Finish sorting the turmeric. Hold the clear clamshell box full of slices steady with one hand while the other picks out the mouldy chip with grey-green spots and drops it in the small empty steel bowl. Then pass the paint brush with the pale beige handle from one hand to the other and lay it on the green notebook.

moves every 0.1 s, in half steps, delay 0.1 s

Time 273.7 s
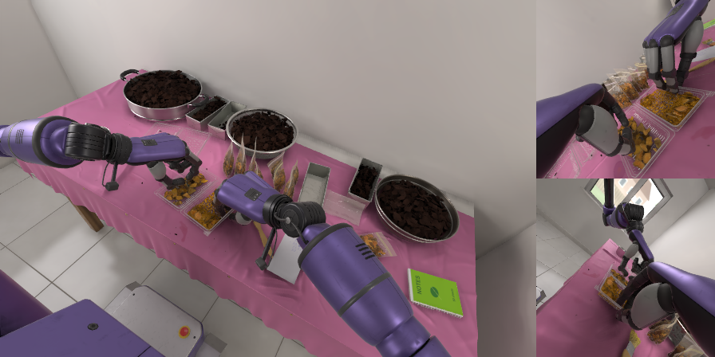C548 R485685375479592532424464555007t526564718i542597720m511598719r483571616l463569604e583617229 L443685407525596512423528443000t529433695i532402698m511424630r483430615l462432604e281652404

Rt500505499i499496499m500498499r500500495
Rr500500495l501501496
Rr499500495l501501496
Rr499501495l500501496
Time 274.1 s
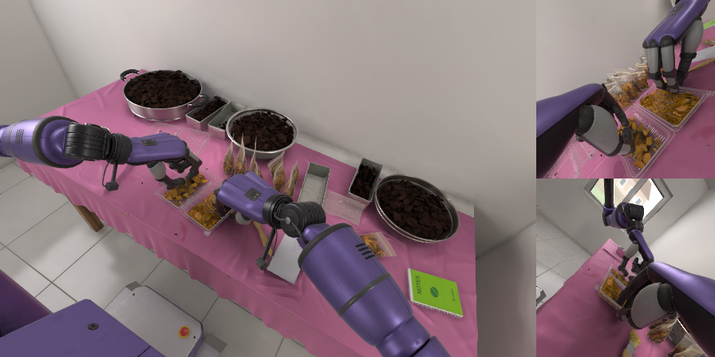C548 R485685375479592532424464555005t526565718i542597720m511597719r483570609l463569599e583617229 L443685407525596512423528443000t529433695i532402698m511424630r483430615l462432604e281652404

Rr500501496l500501496
hold
Rr500502498
hold
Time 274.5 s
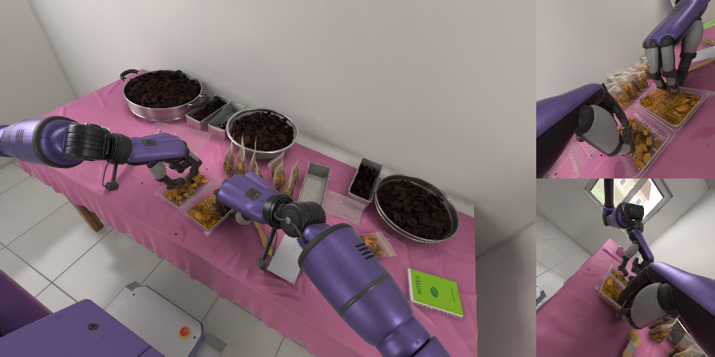C548 R485685375479592532424464555005t526566718i541597720m511597719r483571604l462571594e583617229 L443685407525596512423528443000t529433695i532402698m511424630r483430615l462432604e281652404

hold
hold
hold
hold
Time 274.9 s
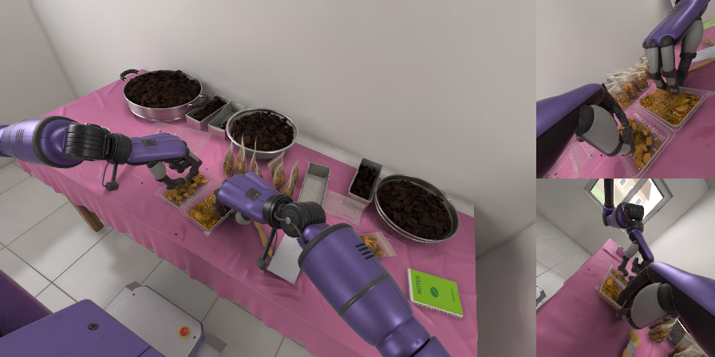C548 R485685375479592532424464555005t526566718i541597720m511597719r483572604l462571594e583617229 L443685407525596512423528443000t529433695i532402698m511424630r483430615l462432604e281652404

hold
hold
hold
hold
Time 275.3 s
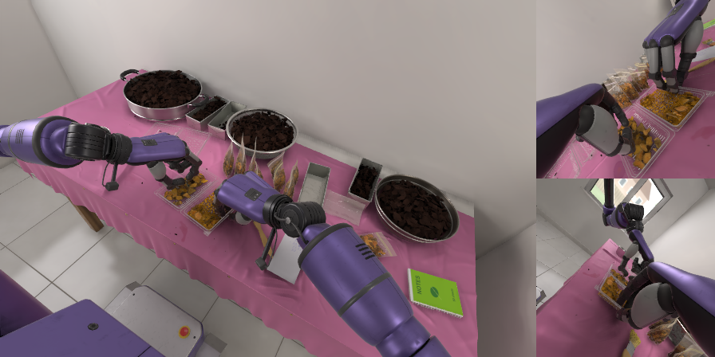C548 R485685375479592532424464555005t526566718i541597720m511597719r483572604l462571594e583617229 L443685407525596512423528443000t529433695i532402698m511424630r483430615l462432604e281652404

hold
Li501500500
hold
hold
